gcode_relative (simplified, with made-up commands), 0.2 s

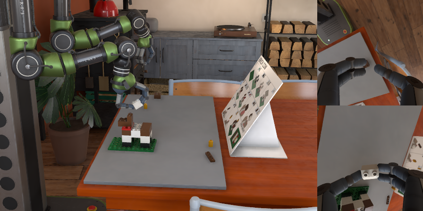R 410 -57 107, 44 22 -87, 80 35 49, 26, tips 0 -22 128, 12 22 130, -12 22 130. L 389 397 162, 0 -1 -100, 51 86 -1, 16, tips 0 17 129, 12 -16 131, -12 -16 131. Base. Camera 606 -1503 610, -8 94 -33, 100 8 0

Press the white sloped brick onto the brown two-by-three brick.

T1 G91 G1 X-3.8 Y-21.0 Z8.3 A5.3 B5.3 C-17.6 S11.3
T2 G91 G1 X0.0 Y0.0 Z0.0 A0.0 B0.0 C0.0 S15.9
